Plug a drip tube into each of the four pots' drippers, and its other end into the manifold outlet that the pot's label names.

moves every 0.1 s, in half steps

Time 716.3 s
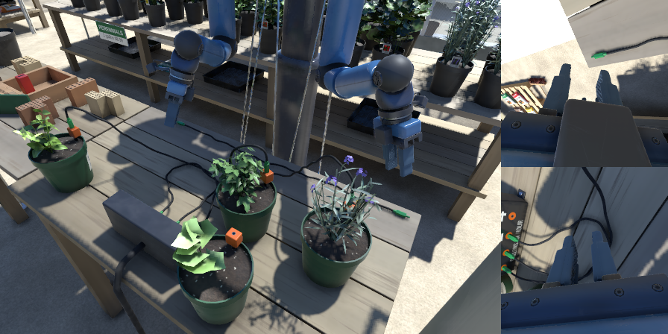C541 R439627445467591475499526596022e476600534 L590624386528593477469532590036e563600472

R478532616523536505500 L530556510520518469500
R481540613523536505500 L527560510521518470500
R485550609520534506500 L526562508520518472500
R487556605518532504500 L525562505520520472500
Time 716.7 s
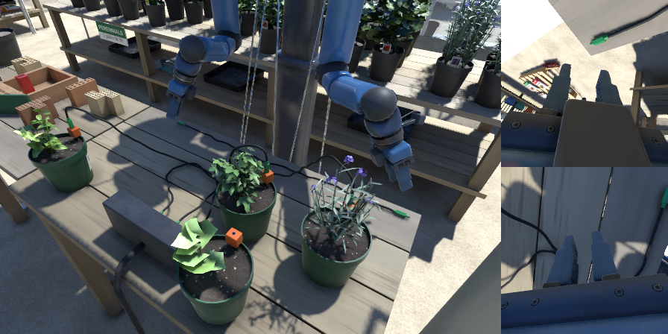C541 R435635470460592499525512596022e480598546 L596637388546587486488522597036e563600474

R489560602516530504500 L525562505518520470500
R491564598514528506500 L524562507518520470500
R492564596513526507500 L523560505518522473500
R495562591513524507500 L518556504515520476500
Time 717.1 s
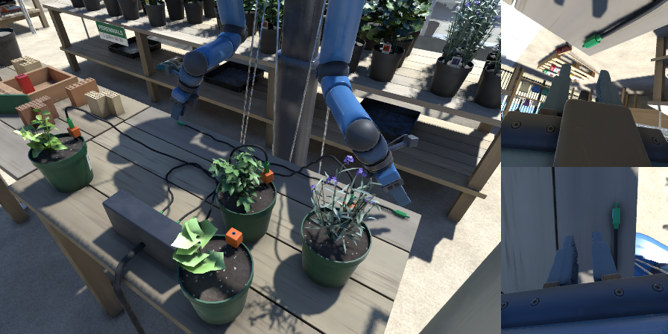C541 R433649492458589518545503589022e486594556 L602651389563577489507508599036e563600475

R496552572511520506500 L516544504513516482500
R498538551507514504500 L510530501508512486500
R499520527 L506514500504506493500
R500506508501502501500
